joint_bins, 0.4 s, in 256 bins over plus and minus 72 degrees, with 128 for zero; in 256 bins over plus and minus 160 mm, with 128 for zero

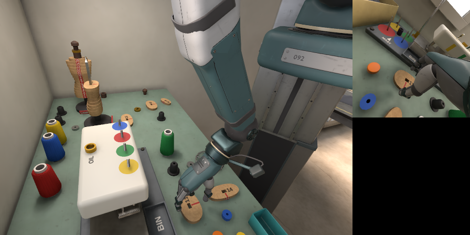R joints 30 83 132 -72 7, 316 -124 38, 4 6 -100, 82 -58 0, 43, tips 15 7 125, 15 86 125, 7 44 74. Torso joints 867. Base. Camera 586 -39 478, -72 -43 -54, -55 84 7

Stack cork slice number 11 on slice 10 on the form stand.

128 134 122 128 128 114 128 128 128 128 128 128 128 128 128 128 128 128 128
